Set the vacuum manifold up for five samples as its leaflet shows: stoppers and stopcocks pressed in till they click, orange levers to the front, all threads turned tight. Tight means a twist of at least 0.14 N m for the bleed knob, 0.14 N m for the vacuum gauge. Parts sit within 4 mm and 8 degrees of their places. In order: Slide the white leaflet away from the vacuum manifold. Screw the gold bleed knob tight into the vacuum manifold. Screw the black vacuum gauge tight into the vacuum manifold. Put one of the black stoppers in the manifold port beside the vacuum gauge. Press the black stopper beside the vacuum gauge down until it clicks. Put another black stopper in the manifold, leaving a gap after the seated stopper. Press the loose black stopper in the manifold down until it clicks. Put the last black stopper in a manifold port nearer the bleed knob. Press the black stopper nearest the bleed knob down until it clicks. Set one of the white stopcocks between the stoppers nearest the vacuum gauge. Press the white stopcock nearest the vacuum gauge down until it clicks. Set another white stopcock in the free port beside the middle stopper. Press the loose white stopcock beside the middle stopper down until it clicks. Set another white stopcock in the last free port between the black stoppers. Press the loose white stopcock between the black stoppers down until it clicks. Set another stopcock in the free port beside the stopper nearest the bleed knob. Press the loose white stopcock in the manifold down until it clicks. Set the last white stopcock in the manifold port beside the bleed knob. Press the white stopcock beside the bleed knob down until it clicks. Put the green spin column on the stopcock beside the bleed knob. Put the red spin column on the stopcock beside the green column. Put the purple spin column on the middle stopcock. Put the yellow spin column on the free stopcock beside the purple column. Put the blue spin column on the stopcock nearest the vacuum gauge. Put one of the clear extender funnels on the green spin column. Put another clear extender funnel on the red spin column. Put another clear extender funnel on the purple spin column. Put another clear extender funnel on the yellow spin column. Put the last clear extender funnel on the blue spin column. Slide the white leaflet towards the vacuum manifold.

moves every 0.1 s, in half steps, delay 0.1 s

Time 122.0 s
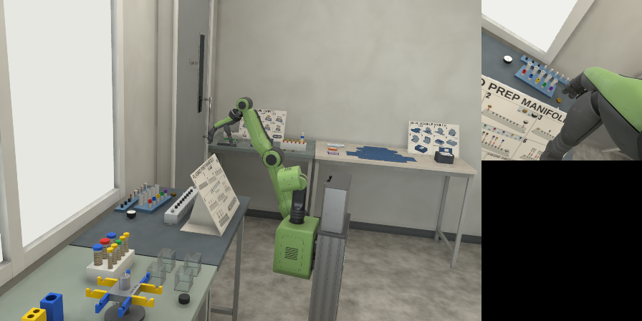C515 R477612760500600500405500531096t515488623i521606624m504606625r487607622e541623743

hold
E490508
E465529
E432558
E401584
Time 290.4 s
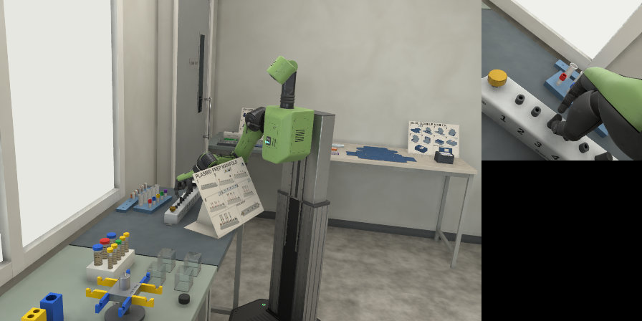C515 R432678750488599495401488504010t515530624i516565625m506544564r490543556e499647816

R480486503500512500500t500497500m500499508r500499505
R474498502500510500500r500499506
R480510503m500501504r500499505
R492514505500500500500i499500500m500500502r500499504
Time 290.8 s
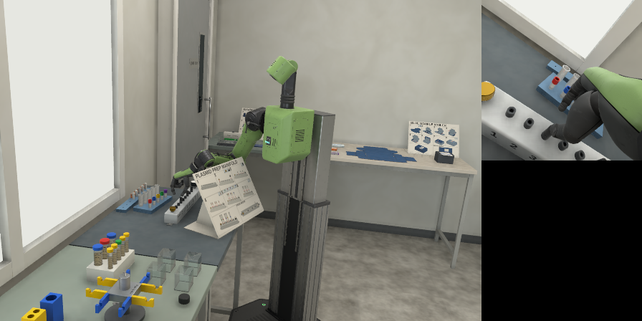C515 R428677751488599495401488511013t515527624i516567625m506543571r490541564e496648813

R499516508500498500500m500500502r500499502
R499520510t500498501m500500502
R495520510t499496502m500500502
Rt498493503
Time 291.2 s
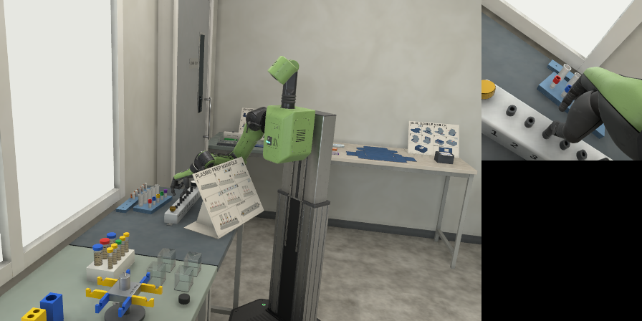C515 R429678751487599495401488510008t516532622i515568625m506543573r490540566e497648814

Rt498491503
R489516511502500500500t498489503
Rt499488503
Rt499486503
R489514511t499481503i500504500
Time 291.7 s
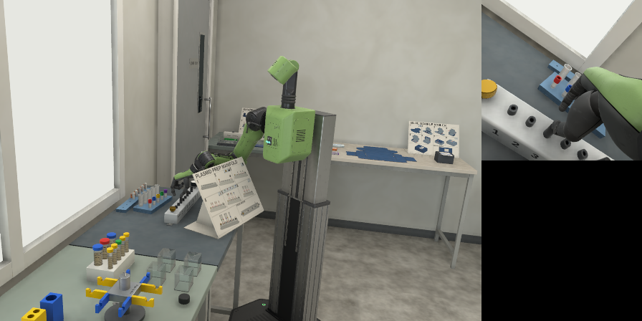C515 R429678751487599494401488510007t515533623i515568625m506543574r490540566e497648814

R490500507502504498500t499478503
R488482505502510500500t499477503
R477474521500520504500t499477502
R468472538498530508500t500498500
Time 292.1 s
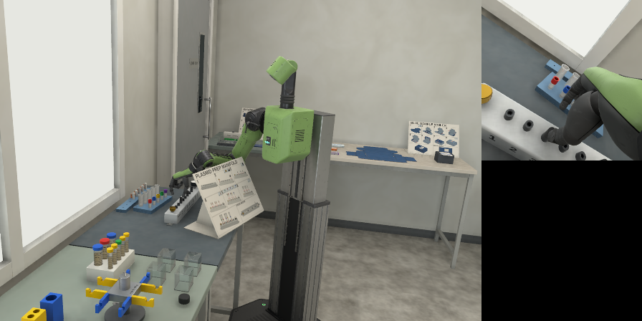C515 R426675752487599495402488517031t514511626i515571625m506543574r490540566e494648813

R463478544498530508500t501509499
R463484540500524506500t501512499
R464488536502522504500
R462488538504522504500
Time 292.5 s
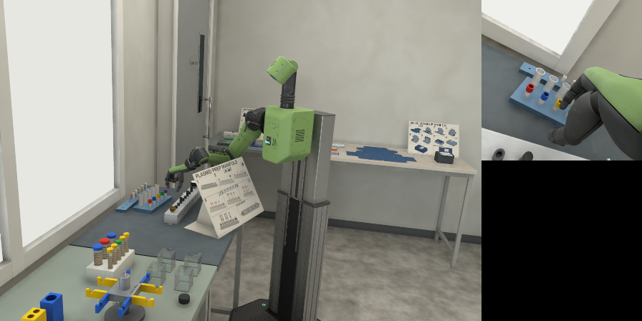C515 R418672761482598498408484536022t515521625i515571625m506543574r490540566e488642816

R451486551506528506500
R438486568508534506500
R433490580510538507500
R435496584510538505500
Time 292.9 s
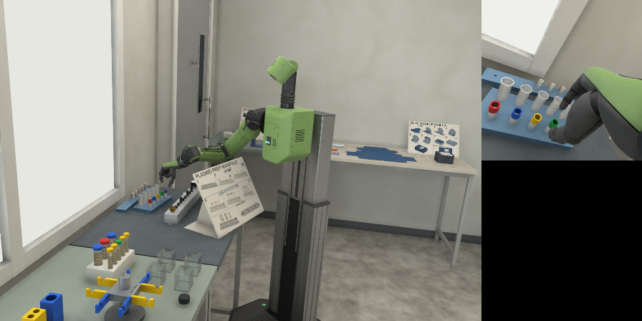C515 R406669774478597507420478556021t515522625i515571625m506543574r490540566e481637816

R439502584508538502500
R440504586508538501500
R442510589506538498500
R446514587504536498500
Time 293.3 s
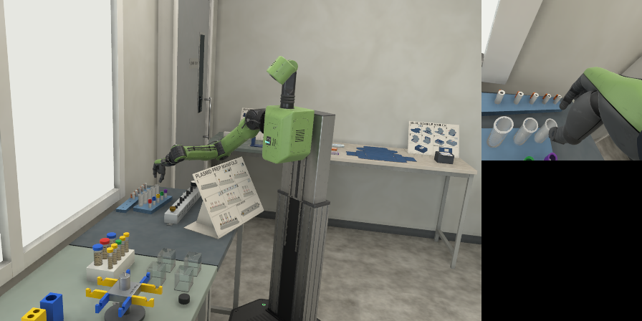C515 R393671793482597518439475575021t515522625i515571625m506543574r490540566e474634814

R458514569500530498500
R469512554498524500500
R475512545498520500500
R475512545496520498500
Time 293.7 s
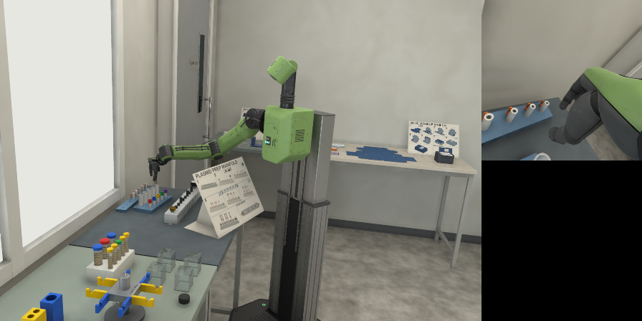C515 R385674806487597520454476586021t515522625i515572625m506543574r490540566e469633810

R467516550492526498500
R460522556488532497500
R463524550484534497500
R468524536480532497500
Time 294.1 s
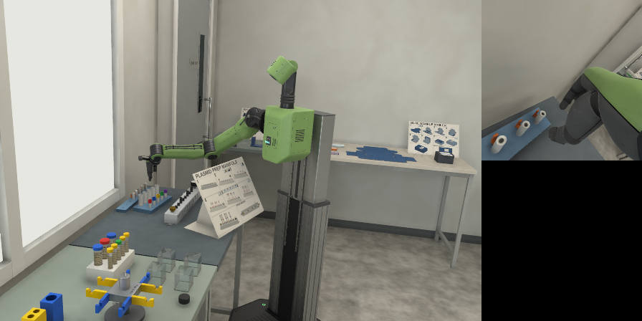C515 R378678817494599514474485595021t515522625i515572625m506543574r490540566e461631801

R475522520478528497500
R482518507478524497500
R490512499486514499500
hold
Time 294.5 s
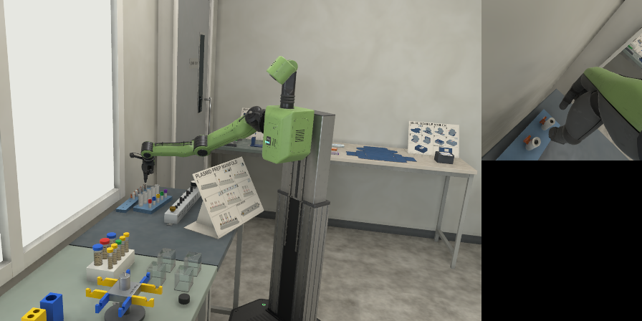C515 R373682819497600500491500600021t515522625i515572625m506543574r490540566e452624792

hold
R502498500500500500500
hold
R500502500t500504500i500497500
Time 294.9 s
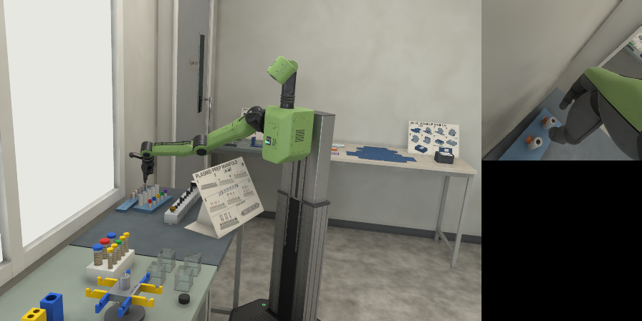C515 R373682819497600500491500600021t515522625i515572625m506543574r490540566e452624792

R498516500500494500500t500512500i501489500
R498528500500488500500t500512500
R500530500500488500500t500511500i501489500
R500524498500492500500t500504499i500497499
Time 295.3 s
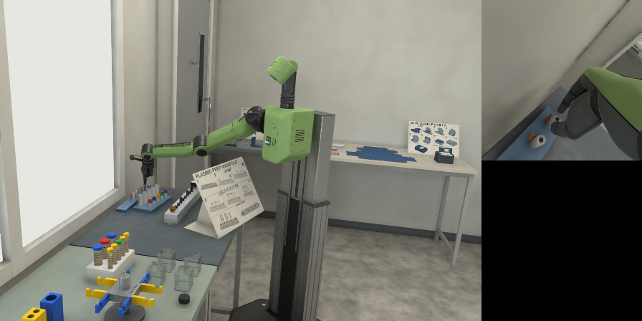C515 R373687819497600500485500599003t515534625i516561625m506543574r490540566e452625791

R500514498t500502500i500498500
Rt500503499i500497499
R500500500t500508498i501492498m500500498r500500498
Rt501513496i502487496m500500497r500500497
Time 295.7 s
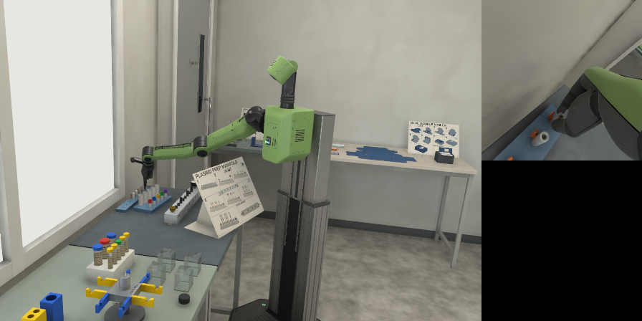C515 R373689819497600499483500599001t515535624i516559625m506543574r490540565e452626791

Rm500500497
Rm500500497r500500497
Rm500500497r500500497
R500498500m500500497
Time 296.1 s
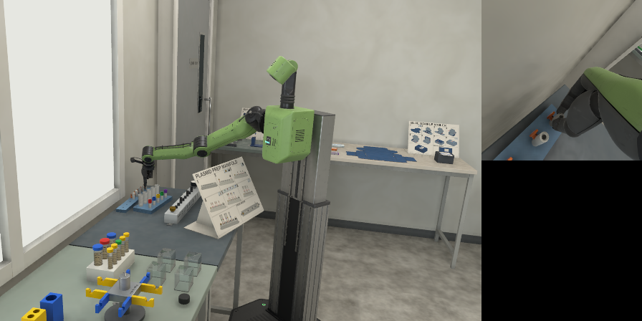C515 R373689819497600499483500599000t515536624i516558625m506544570r490540561e452626791

R500484500500504500500t501513496m500500497r500501497
R500468498502508500500
R500456494506502502500m500500497r500501497
R503454490512490503500
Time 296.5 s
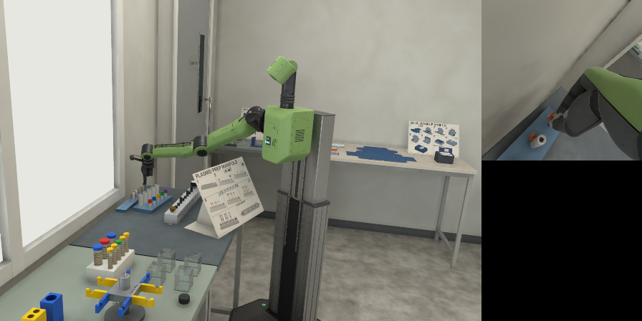C515 R373683818497600501485498599000t515536624i516558625m507544567r490541558e453625793

R505464486516480503500t502512496m500500497r500501498
R507474482516474503500
R507484480514470503500
R505488480514468505500m500501499r500501499
